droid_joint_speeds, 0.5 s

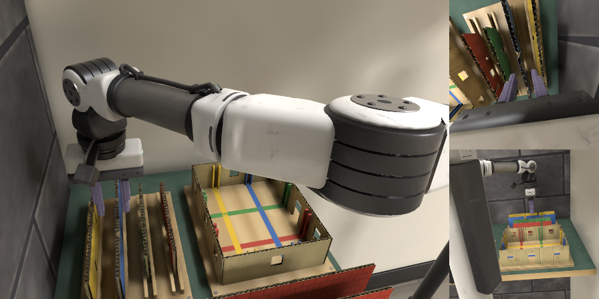R joints -47 96 99 75 -98 -83 -143, 846 109 106, 1 0 -100, 89 45 0, 30. Torso joints 613. Base. Camera 595 505 521, 13 -83 -55, -98 -20 6

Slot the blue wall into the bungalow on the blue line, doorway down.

[-0.01, -0.06, 0.08, 0.02, 0.04, 0.10, -0.01, 0.72, -0.001, 0.000, 0.000, 0.000]
